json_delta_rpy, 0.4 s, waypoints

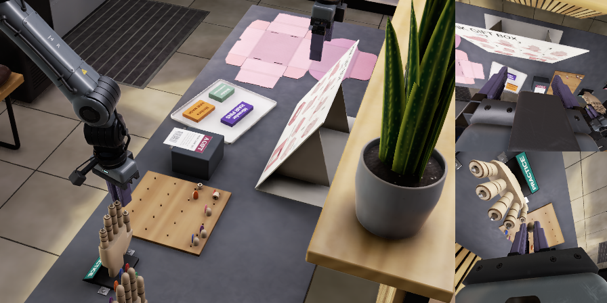R 260 -528 166, 3 12 -99, -97 26 0, 15. L 575 -54 376, 0 0 -100, 0 -100 0, 94. Base. Camera 821 -1441 1163, -25 73 -63, 94 35 3

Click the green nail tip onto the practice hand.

{"right": {"position": {"x": 11.7, "y": -11.5, "z": 3.3}, "rotation": {"roll": 0.1, "pitch": 0.0, "yaw": 13.5}, "grip": 0.00}, "left": {"position": {"x": 0.1, "y": -0.1, "z": 0.1}}}
